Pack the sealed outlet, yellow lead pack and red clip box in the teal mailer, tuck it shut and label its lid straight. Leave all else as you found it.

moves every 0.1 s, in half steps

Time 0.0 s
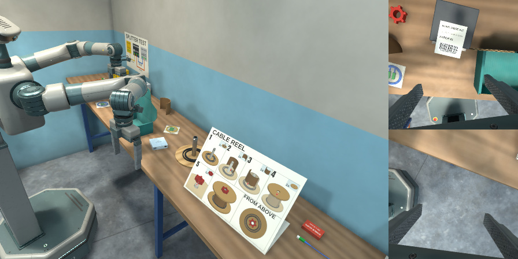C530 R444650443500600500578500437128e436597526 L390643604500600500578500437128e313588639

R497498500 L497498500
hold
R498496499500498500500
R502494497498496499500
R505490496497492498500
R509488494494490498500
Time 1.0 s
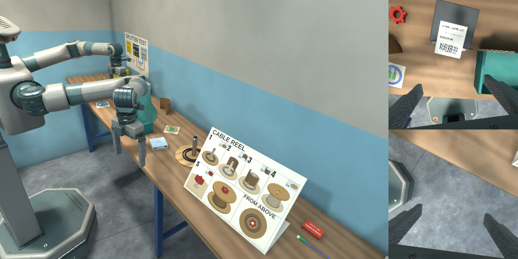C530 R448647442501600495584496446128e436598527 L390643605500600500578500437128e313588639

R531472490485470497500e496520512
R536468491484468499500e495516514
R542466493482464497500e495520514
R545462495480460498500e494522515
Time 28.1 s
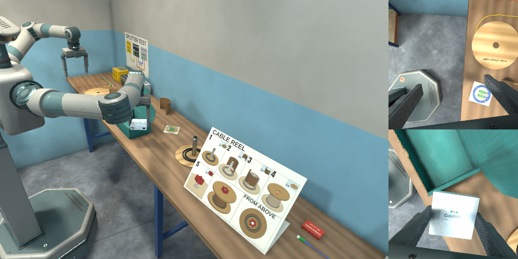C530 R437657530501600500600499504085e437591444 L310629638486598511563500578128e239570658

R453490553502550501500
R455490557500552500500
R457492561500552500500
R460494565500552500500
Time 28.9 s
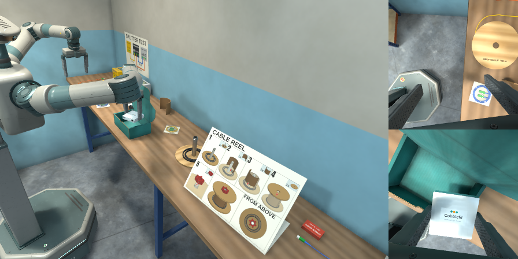C530 R424656550500600500587499450085e440580466 L310629638486598511563500578128e239570658

R465500568500552500500
R466498566501552498500
R468504566503550500500
R479528558503540500500
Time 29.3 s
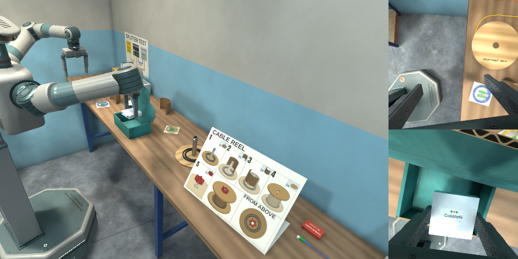C530 R419657561501600500569499428085e440576479 L310629639486598511563500578128e239570658

R488558548502530501500e504512564
R497596532e509532553
R503618520e512548545
R503622507e514556532
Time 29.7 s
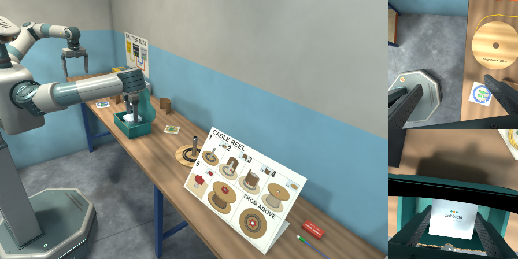C530 R419672567500600499562500421085e441579488 L310629639486598511563500578128e239570658

R502608501e511552530
R500572500e507536517
hold
R498512499
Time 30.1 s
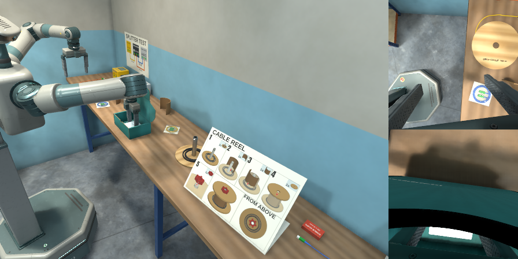C530 R419683567500600500562500421085e443586491 L310629638486598511563500578128e239570658

hold
hold
hold
R498500499500502500513
hold
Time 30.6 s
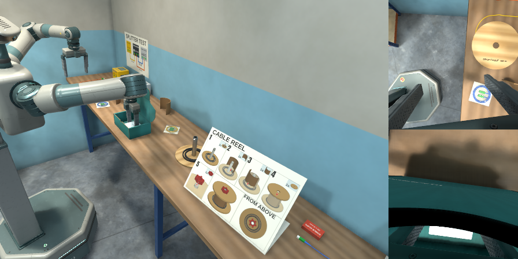C530 R419684567500600500561500421098e443586491 L310629638486598511563500578128e239570658

hold
hold
R497472498
R495428497
R490386493
